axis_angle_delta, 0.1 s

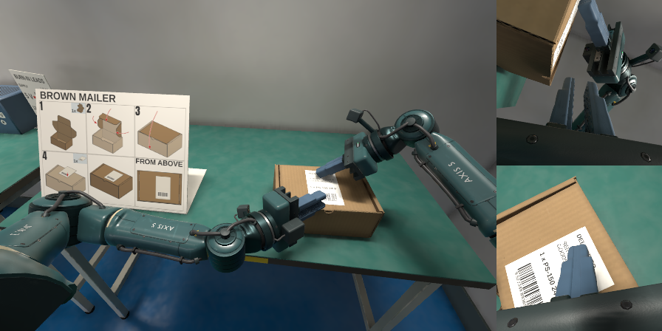R 581 2 105, 0 71 -70, 100 0 1, 0. L 457 3 123, 77 -63 0, 10 12 99, 13. Base. Head 20 37. Camera 111 30 452, 75 27 -60, 34 -94 0

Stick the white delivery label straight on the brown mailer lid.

right position: -1.9 -0.5 0.3; rotation: -0.88 0.47 -0.05 0.3; gripper: 0.0
left position: -0.9 2.2 2.2; gripper: 5.3
base: 0.0 0.0 0.0
